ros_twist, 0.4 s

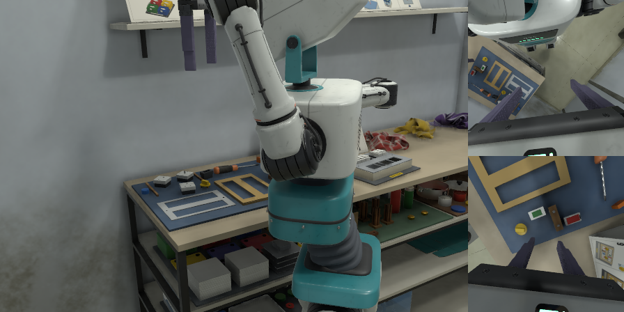R 177 -546 90, 0 -1 -100, 26 -97 1, 59. L 303 37 518, 0 0 -100, 0 100 0, 128. Base. Camera -102 1061 634, 29 -90 -31, -95 -30 -4

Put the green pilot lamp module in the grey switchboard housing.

right_twist: {linear: {x: 0.126, y: 0.110, z: -0.022}, angular: {x: 0.01, y: 0.00, z: 1.09}}
right_gripper: {position: 0.059}
left_twist: {linear: {x: 0.000, y: 0.000, z: 0.000}, angular: {x: 0.00, y: 0.00, z: 0.00}}
left_gripper: {position: 0.128}
cmd_vel: {linear: {x: 0.000, y: 0.000}, angular: {z: 0.000}}
